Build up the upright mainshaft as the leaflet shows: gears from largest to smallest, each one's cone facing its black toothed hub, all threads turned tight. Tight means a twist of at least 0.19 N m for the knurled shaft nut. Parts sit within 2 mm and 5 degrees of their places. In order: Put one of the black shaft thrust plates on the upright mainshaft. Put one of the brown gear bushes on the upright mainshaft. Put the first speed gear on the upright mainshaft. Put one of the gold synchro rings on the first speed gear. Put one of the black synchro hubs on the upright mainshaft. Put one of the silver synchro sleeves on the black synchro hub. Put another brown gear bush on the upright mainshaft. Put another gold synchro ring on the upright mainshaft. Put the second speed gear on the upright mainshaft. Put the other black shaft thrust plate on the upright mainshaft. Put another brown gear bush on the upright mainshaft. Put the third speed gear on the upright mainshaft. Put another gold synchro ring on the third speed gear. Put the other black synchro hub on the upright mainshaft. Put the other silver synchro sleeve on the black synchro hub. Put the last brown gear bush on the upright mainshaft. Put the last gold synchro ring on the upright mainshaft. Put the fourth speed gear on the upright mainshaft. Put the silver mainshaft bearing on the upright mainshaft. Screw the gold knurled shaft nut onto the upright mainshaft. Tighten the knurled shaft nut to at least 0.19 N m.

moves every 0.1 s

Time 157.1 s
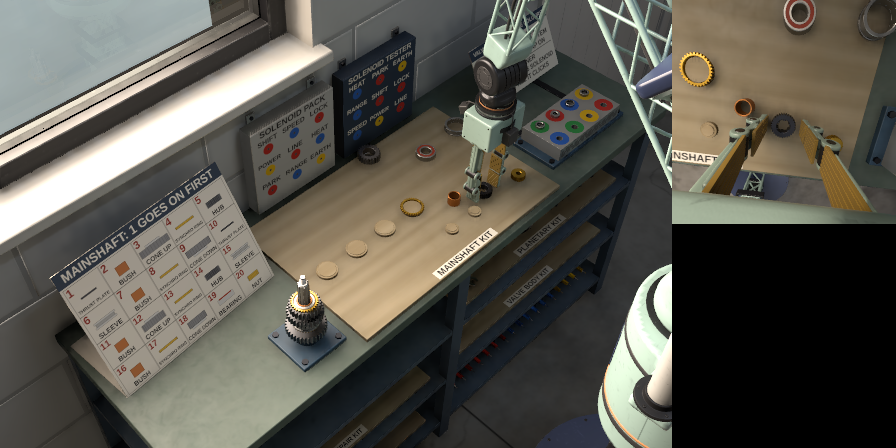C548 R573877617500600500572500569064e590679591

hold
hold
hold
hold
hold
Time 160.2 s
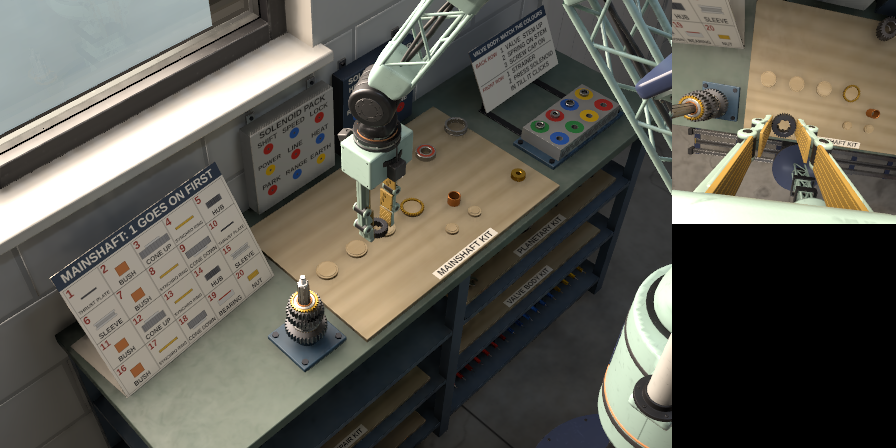C548 R505835548501600502570498571047e567654522

R459482459
R459482459
R459483459
R459485459498499501500
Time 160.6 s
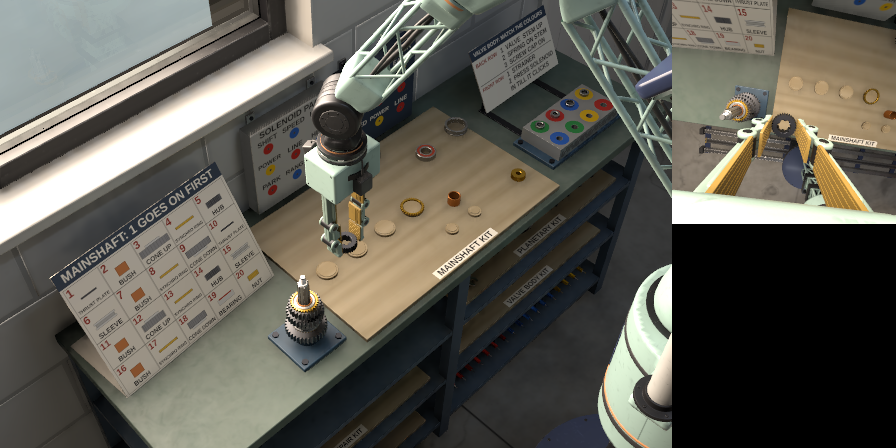C548 R489828531501600502570498571047e563654511

R460487460
R464493464
R470498470
R478503479499499502500
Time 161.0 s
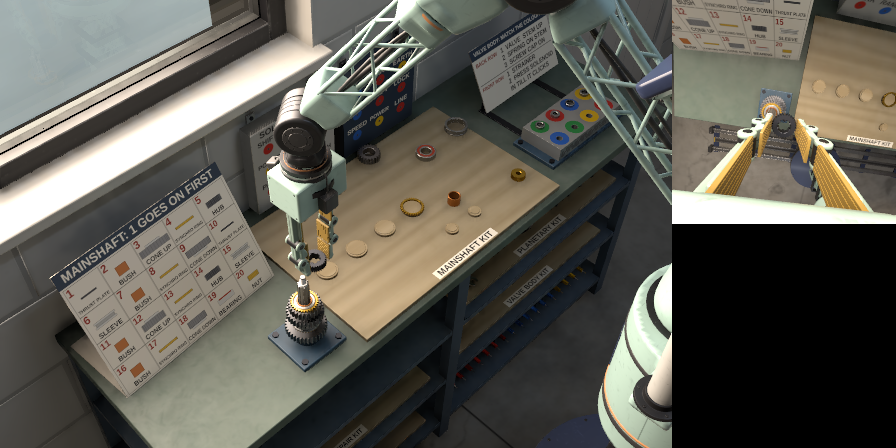C548 R475824516502600501570498572047e557657503

R486504487
R492504493
R495503496
hold
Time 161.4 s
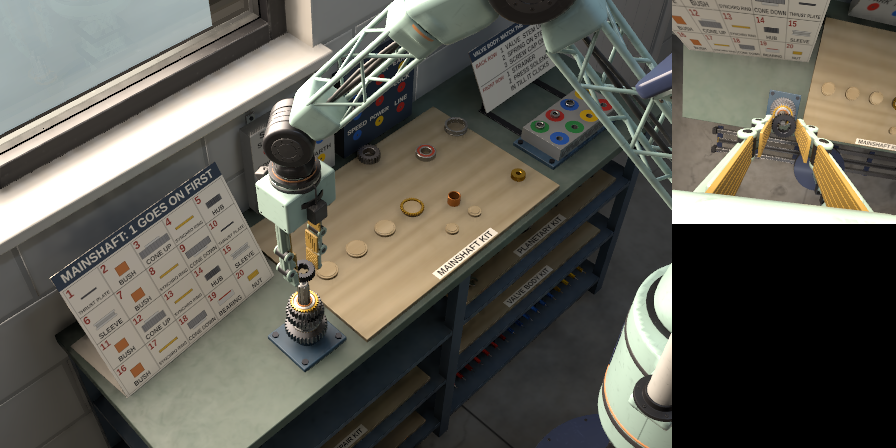C548 R471826512500600500569499572047e554659501

hold
hold
R500509500
R500518499
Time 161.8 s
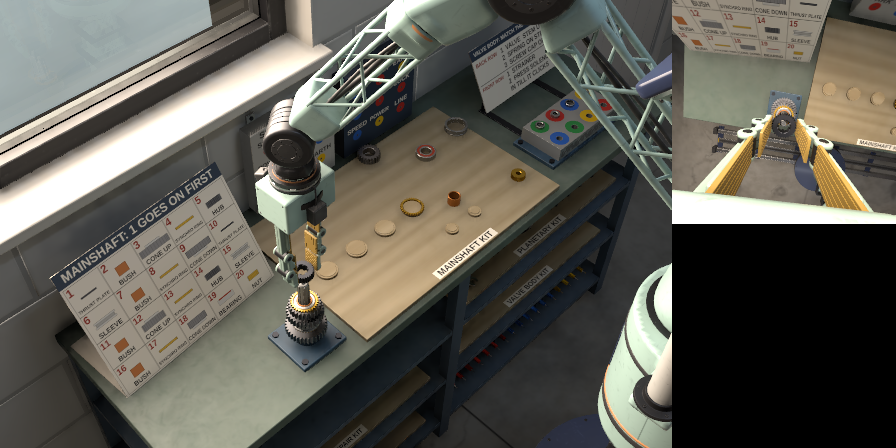C548 R470827512500600500569500572047e554660501

R500521499
R500516500
R500515500500501501500
R500521500
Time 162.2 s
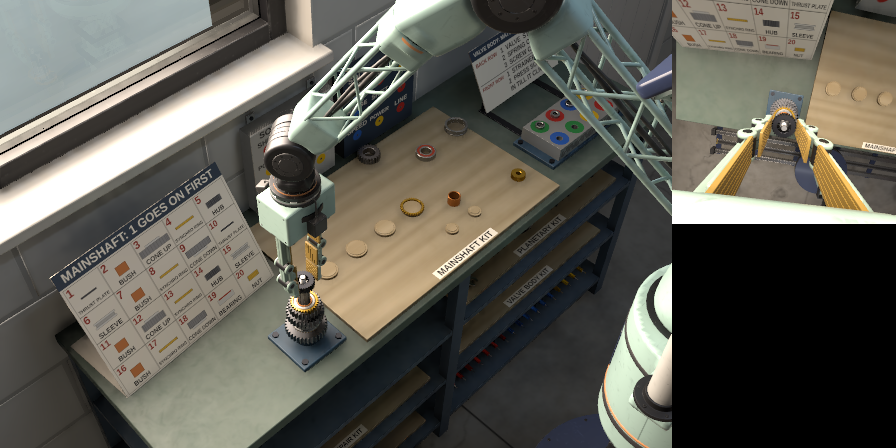C548 R470835512500600500569500572047e550663501

R500526500
R500527500
R500520500
R500512500
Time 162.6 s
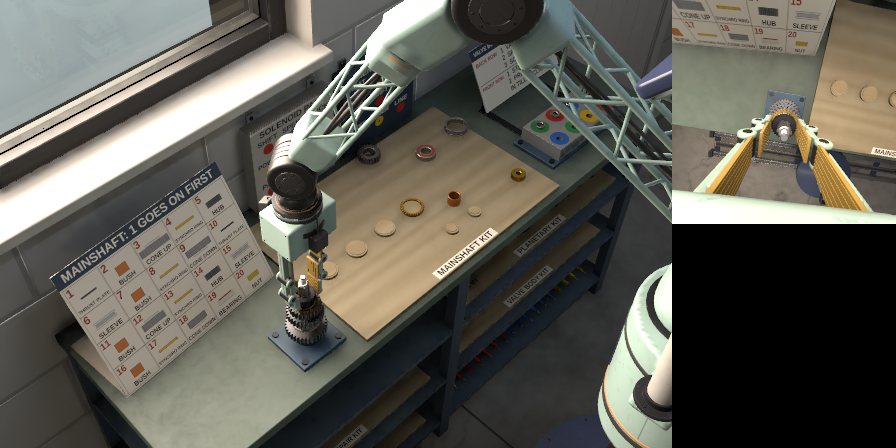C548 R470845512500600500570500572047e544668502

R500504500
R500501500
hold
hold
R500501500500500500513
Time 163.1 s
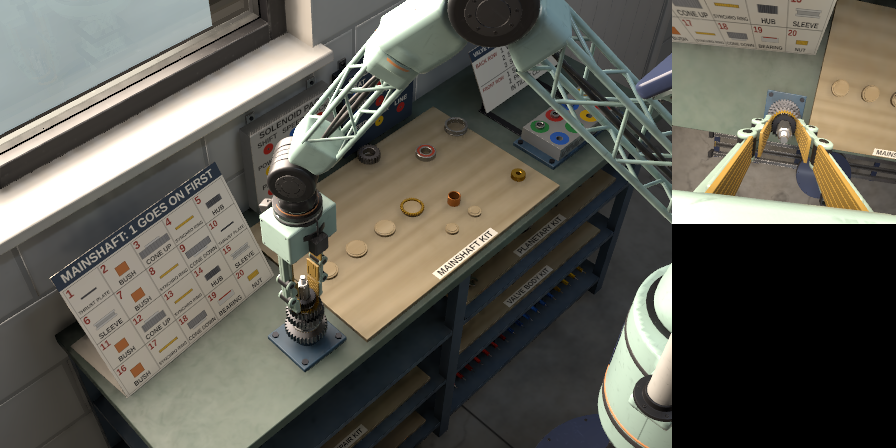C548 R470846512500600500570500572047e543669502

hold
hold
hold
hold
